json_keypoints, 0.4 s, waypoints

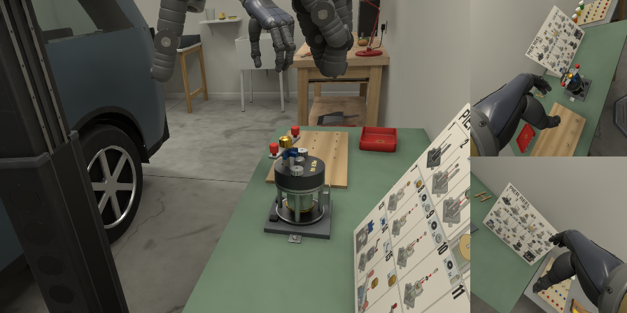R 369 -392 1248, 0 0 -100, 100 0 0, 96, tips 15 -12 123, 21 106 124, 4 106 125, -13 107 122, -28 104 102. L 389 120 1155, 0 0 -100, -65 76 0, 60, tips 15 -9 124, 23 -84 125, 6 -85 125, -10 -40 66, -21 -39 60. Base. Camera 387 -644 1288, -11 90 -42, 99 8 -8
{"right": {"points": [369.1, -392.5, 1368.0, 310.7, -392.2, 1248.2, 426.7, -392.2, 1247.8], "thumb": [14.9, -12.0, 123.1], "index": [21.1, 105.6, 124.2], "middle": [3.9, 106.3, 125.3], "ring": [-12.6, 106.7, 121.6], "little": [-28.2, 104.4, 102.2]}, "left": {"points": [388.4, 120.3, 1274.9, 362.8, 150.5, 1154.8, 415.0, 89.6, 1155.1], "thumb": [15.4, -9.2, 124.2], "index": [23.2, -84.4, 124.9], "middle": [6.3, -84.5, 125.1], "ring": [-9.8, -40.5, 66.1], "little": [-21.2, -39.0, 59.7]}, "base": [0.0, 0.0, 0.000]}

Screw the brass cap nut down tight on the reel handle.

{"right": {"points": [369.0, -392.4, 1368.0, 310.7, -392.2, 1248.1, 426.7, -392.2, 1247.9]}, "left": {"points": [374.4, 184.8, 1270.9, 343.9, 212.0, 1151.2, 403.4, 158.1, 1150.7], "thumb": [15.7, -8.9, 124.3], "index": [23.2, -84.4, 124.8], "middle": [6.1, -84.7, 124.9], "ring": [-9.8, -40.6, 66.4], "little": [-20.9, -39.1, 59.9]}}
